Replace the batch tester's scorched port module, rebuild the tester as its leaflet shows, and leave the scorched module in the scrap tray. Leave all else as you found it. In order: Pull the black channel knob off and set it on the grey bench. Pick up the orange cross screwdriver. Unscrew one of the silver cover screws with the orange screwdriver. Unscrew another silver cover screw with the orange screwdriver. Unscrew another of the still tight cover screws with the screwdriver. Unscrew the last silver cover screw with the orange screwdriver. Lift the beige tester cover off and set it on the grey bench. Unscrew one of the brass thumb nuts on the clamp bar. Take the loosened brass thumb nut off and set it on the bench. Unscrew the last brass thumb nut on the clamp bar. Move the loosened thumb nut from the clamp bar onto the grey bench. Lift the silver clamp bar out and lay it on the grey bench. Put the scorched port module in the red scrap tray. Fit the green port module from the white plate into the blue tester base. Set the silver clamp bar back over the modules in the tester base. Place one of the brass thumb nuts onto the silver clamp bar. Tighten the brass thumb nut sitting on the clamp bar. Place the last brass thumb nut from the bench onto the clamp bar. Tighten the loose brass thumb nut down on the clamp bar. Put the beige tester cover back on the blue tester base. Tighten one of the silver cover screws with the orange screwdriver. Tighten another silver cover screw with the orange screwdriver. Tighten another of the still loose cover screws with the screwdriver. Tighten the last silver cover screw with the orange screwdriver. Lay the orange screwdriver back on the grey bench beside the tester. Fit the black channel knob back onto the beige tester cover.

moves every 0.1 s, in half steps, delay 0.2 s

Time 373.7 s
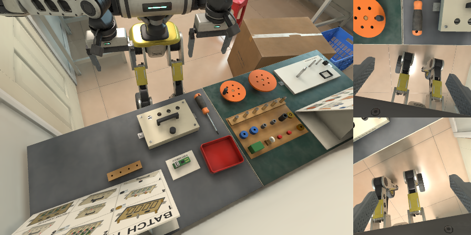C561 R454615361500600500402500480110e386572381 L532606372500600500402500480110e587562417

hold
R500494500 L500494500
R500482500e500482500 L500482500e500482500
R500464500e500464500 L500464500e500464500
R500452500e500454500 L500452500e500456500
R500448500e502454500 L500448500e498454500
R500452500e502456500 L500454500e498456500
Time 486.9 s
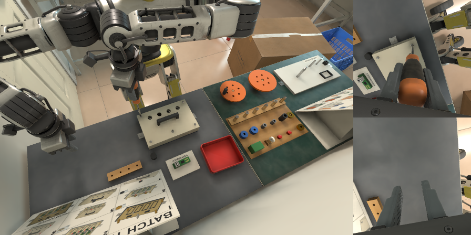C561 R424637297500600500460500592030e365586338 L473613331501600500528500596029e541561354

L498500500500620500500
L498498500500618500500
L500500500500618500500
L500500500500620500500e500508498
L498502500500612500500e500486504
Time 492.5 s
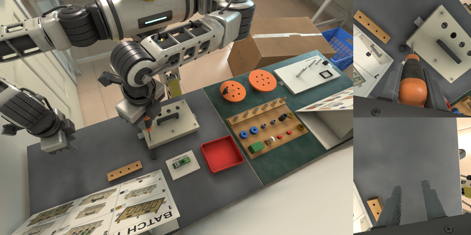C561 R424637297500600500460500592030e365586338 L485610305500600499559500580029e539563353

L496504500500582500500
L496506498500598500500e496510496
L498510498500594500500
L500514500500560500500
L500516500500522500500
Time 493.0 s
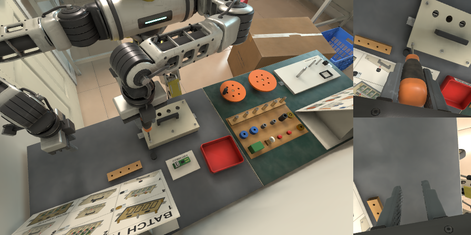C561 R424637297500600500460500592030e365586338 L484611305500600499591500541029e538565353

L500514500
L500512500500492500500
L500508500500452500500
L502506500500410500500e500490502
L502506502500390500500
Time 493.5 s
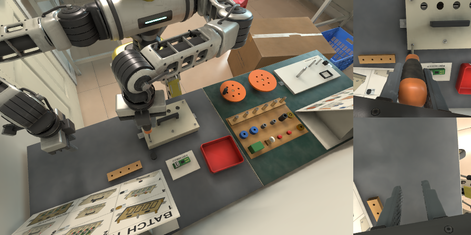C561 R424637297500600500460500592030e365586338 L484615305500600499598500517029e539568352

L500506502500384500500
L500506502500384500500e498490502
L500506502500386500500
L498506502500386500500
L498506500500384500500e498488504
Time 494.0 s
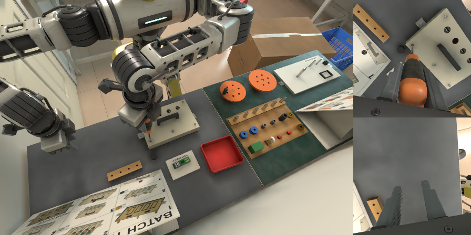C561 R424637297500600500460500592030e365586338 L485615306501600500542500591029e539565353

L498506500500384500500
L498506500500384500500e498488504
L498506500498386500500
L498506500498386500500e496484504
L498506498498384500500
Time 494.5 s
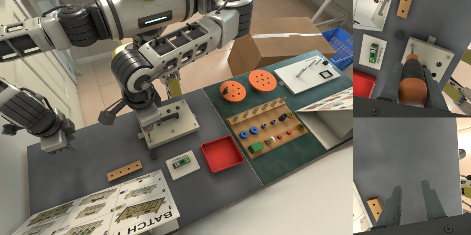C561 R424637297500600500460500592030e365586338 L485615306501600501441500581029e538561354

L498506498498384500500
L498506498498384500500e496484506
L498506498498384500500
L498506496498386500500e492482505
L498506496498386500500
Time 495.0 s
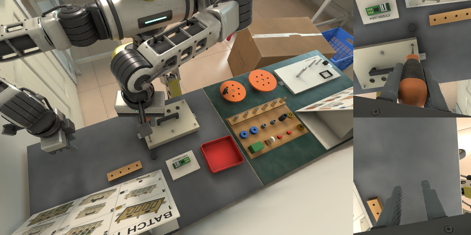C561 R424637297500600500460500592030e365586338 L484614306500600501401500488029e537557355

L498506496498384500500
L498506496498384498500e489480509
L500506496498386498500
L500504496498394498500e487480509
L502498498498432500500
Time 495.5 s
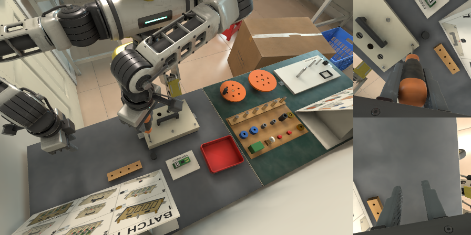C561 R424637297500600500460500592030e365585338 L484614306499600501463501407029e534553356

L500492498498482500500
L500492500498544500500
L500496500500592500500e506512494
L500500502500614500500
L500498502500618500500
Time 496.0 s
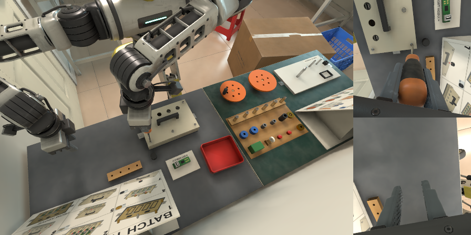C561 R424637297500600500460500592030e365585338 L484613305499600500497500400029e534551357

L502500502500618500500e509518493
L502500502500618500500
L502500502500620500500
L502500502500620498500e504516494
L502500500500618500500
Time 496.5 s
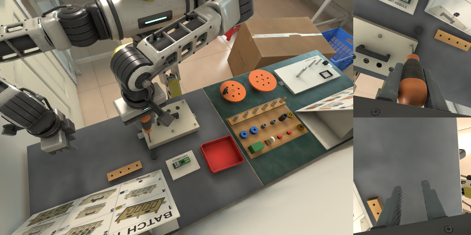C561 R424637297500600500460500592030e365586338 L484613306499600500410499456029e536556356

L500500500500618500500e502510496
L502500498500618500500
L502500500500620500500
L502500498500620500500e504514496
L502500498500618500500
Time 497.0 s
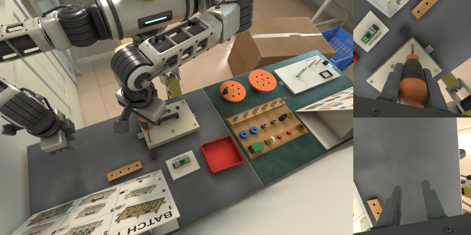C561 R424637297500600500460500592030e365586338 L484613306500600500421500562029e538560354

L500498498500618500500
L500500498500620500500e502510498
L500500498500620500500
L498500498500618500500
L498500498498618500500e500506498
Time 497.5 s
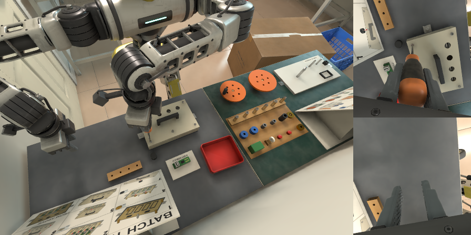C561 R424637297500600500460500592030e365586338 L485613306500600500522500598029e539564353

L498500500498620500500
L500498500500620500500
L500500500502610500500
L498508498500568500500
L498512500500518500500e502502500
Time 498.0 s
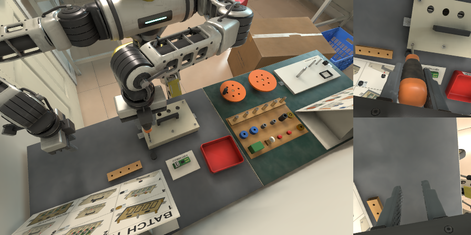C561 R424637297500600500460500592030e365586338 L484613305500600499597500523029e539567352

L500510500500456500500e502494502
L502506500500406500500e502494502
L502506500500384500500
L502506502500378500500e502492502
L502506502500378500500
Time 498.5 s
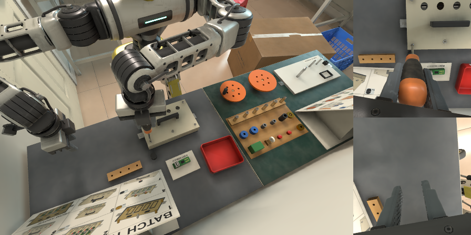C561 R424637297500600500460500592030e365586338 L484614305500600499596500527029e539567352

L500506502500378500500e500490502
L500506502500378500500
L498506502500380500500e498488504
L498506500500380500500
L498506500500378500500
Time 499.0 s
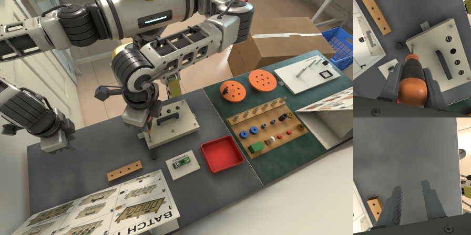C561 R424637297500600500460500592030e365585338 L485614306501600500517500599029e539564353

L498506500498378500500e500486504
L498506500498378502500
L498506500498378502500e498482504
L496506498498380500500
L496506498498380500500
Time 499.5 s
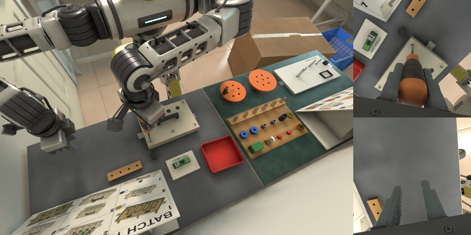C561 R424637298500600500460500592030e365585338 L484614306501600501419500559029e538561354

L498506496498378500500e496484506
L498506496498378500500
L498506496498378500500
L498506496498380500500e491480507
L500506496498380500500
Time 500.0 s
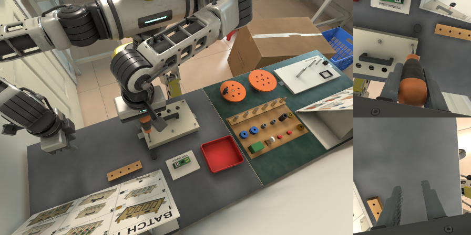C561 R424637297500600500460500592030e365585338 L484614306500600501412500453029e536557355

L500506496498378498500
L500506496498386498500e487480509
L500506498498428498500
hold
L502506498498494500500
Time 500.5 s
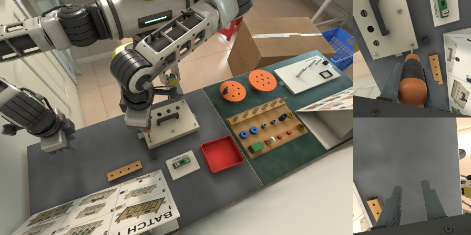C561 R424637297500600500460500592030e365585338 L484614306499600501502501400029e534552357

L502506498500498500500
hold
hold
L500498500
L500492500498508498500
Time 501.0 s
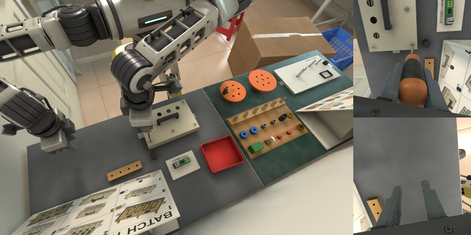C561 R424637297500600500460500592030e365585338 L484614306499600501513501401029e533551357

L500492500498548500500
L500496500500592500500e508514495
L502500502502614500500
L500500502500618500500e509516493
L502500502500618500500
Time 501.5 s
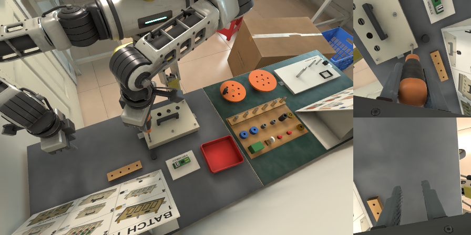C561 R424637297500600500460500592030e365586338 L484613306500600500467500406029e534552357

L502498502500620500500
L502500500500620500500e506516494
L502500500500618500500
L502500500500618500500
L502500500500618500500e502512494
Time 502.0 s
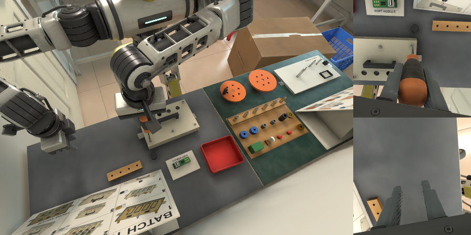C561 R424637297500600500460500592030e365586338 L484613306500600500401500489029e537557355

L502500500500618500500
L500498500500620500500
L500500500500620500500e502512496
L502500498500618500500
L502500498500618500500
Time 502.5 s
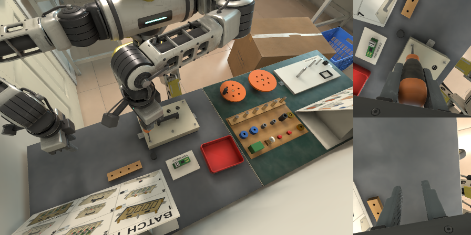C561 R424637297500600500460500592030e365586338 L484613306500600500447500584029e538562354

L500500498500620500500e500510498
L498500498500620500500
L498500498500618500500
L500500498500618500500e500506498
L500500498498620500500
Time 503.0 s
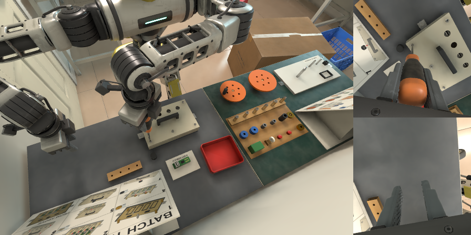C561 R424637297500600500460500592030e365586338 L485613306500600500553500585029e539565353

L498500500498620500500
L498502500500610500500
L498506500500570500500e502504500
L500512500500516500500
L502508500500454500500
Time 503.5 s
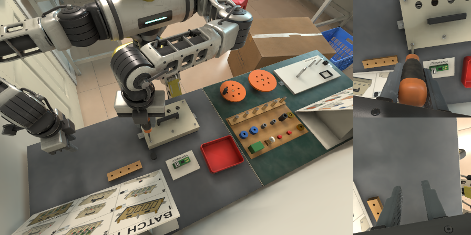C561 R424637297500600500460500592030e365586338 L484614305500600499600500497029e539568352

L502508500500406500500
L502508500500384500500e500492502
L502506500500380500500e502488504
L500506500500378500500
L500506502500378500500
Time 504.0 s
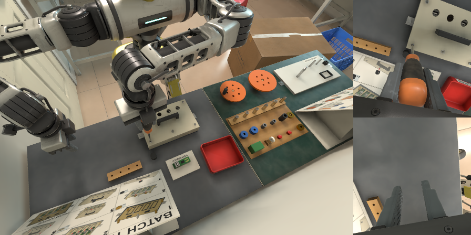C561 R424637298500600500460500592030e365586338 L485614305500600499582500557029e539567352

L500506502500380500500e500490502
L500506502500380500500
L498506500500378500500
L498506500500378500500e498488504
L498506500500380500500
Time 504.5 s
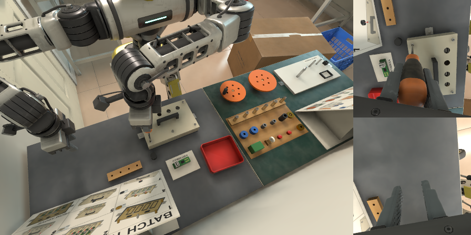C561 R424637297500600500460500592030e365585338 L485614306501600500484500599029e539564353

L498506500498380500500e500486506
L498506500498378500500
L496506498498378500500e498486506
L498506498498380500500
L498506498498380500500e496482506
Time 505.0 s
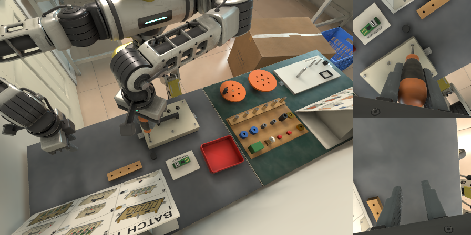C561 R424637297500600500460500592030e365586338 L484614306500600501404500529029e538561354

L498506496498378500500
L498506496498378500500
L498506496498380500500e491480507
L500506496498380498500
L500506496498378498500
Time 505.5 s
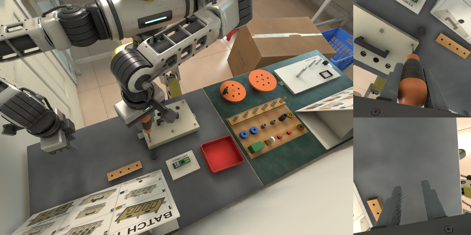C561 R424637297500600500460500592030e365586338 L484614306499600501432500426029e536557355

L500504496498386498500e489480507
L500498498498428498500
L500492498498482498500
L502492500498544500500
L502496502500592500500e508512495
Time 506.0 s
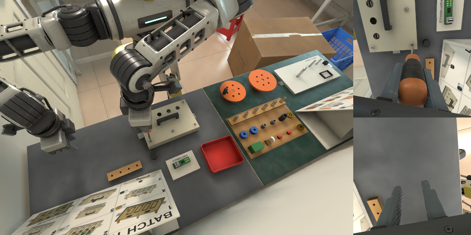C561 R424637297500600500460500592030e365585338 L483614306499600500512500401029e534552357

L500500502500614500500
L498498502500620500500
L500500502502620500500e506516494
L502500502502618500500
L502500500500618500500
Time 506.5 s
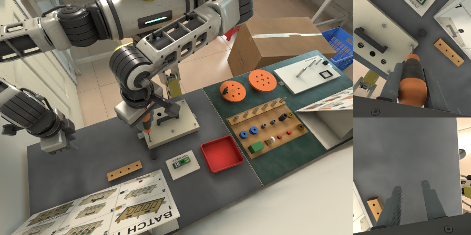C561 R424637297500600500460500592030e365586338 L484613306500600500429500430028e536555356

L502500500500618500500e506514496
L502500500500618500500
L502500500500620500500
L502500500500620500500e504512496
L502500500500618500500
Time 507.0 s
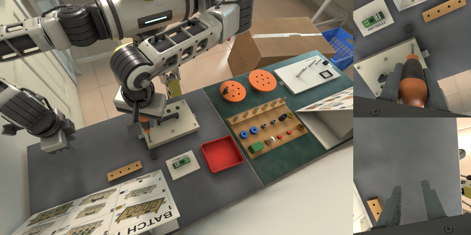C561 R424637297500600500460500592030e365585338 L484613306500600501405500533028e538559354

L500498500500618500500
L500500498500620500500e502512498
L502500498500620500500
L500500498500618500500
L500500498500618500500e500508498
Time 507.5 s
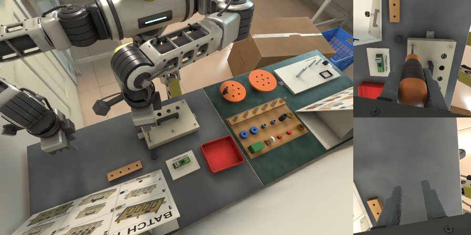C561 R424637297500600500460500592030e365586338 L485613306500600500488500599028e539563353

L500500498500620500500
L500498498500620500500
L498500498500618500500e500508498
L498500500500618500500
L498500500500612500500
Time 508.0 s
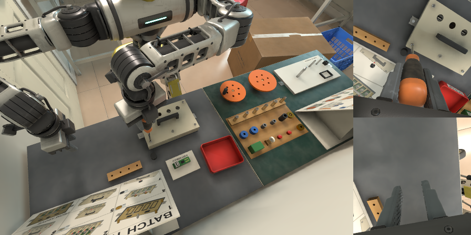C561 R424637297500600500460500592030e365586338 L485613305500600500584500554028e539567352

L498508500500570500500
L498512498500524500500
L500508500
L502508500500500500500
hold
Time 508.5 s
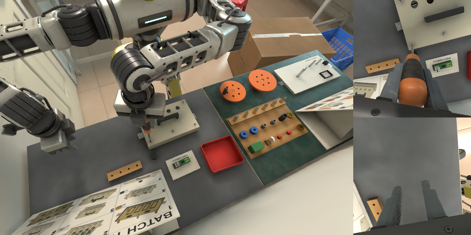C561 R424637297500600500460500592030e365585338 L484614305500600499600500492029e539569352

hold
L502508500500450500500e502492502
L502508500500400500500e500488502
L502506500500380500500e500490502
L502506500500378500500
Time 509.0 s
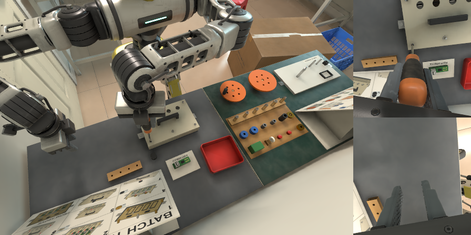C561 R424637297500600500460500592030e365586338 L484614305500600499599500517029e539568352

L500506502500380500500
L500506502500380500500e500490502
L500506502500378500500
L500506502500378500500
L498506500500380500500e498490504
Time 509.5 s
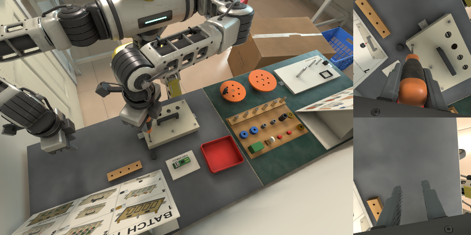C561 R424637297500600500460500592030e365586338 L485614306501600500528500596029e539566352

L498506500500380500500
L498506500500378500500
L498506500498378500500e500486504
L498506500498378500500
L498506498498380500500e498484506
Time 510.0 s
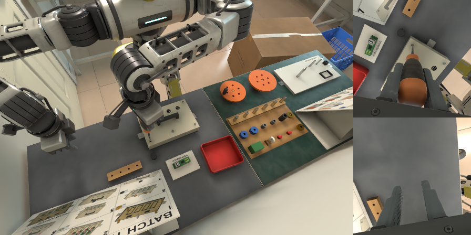C561 R424637297500600500460500592030e365586338 L484614306501600501426500567029e538563353

L498506498498380500500
L498506496498378500500
L498506496498378500500e494482506
L498506496498378500500
L498506496498378500500
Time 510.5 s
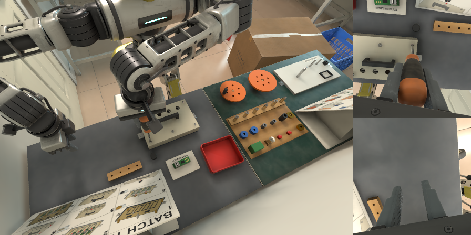C561 R424637297500600500460500592030e365586338 L484614306500600501407500463029e537559354

L500506496498380500500e492480505
L500506496498380498500
L500504496498386498500
L500498498498428498500
L502492498498482500500
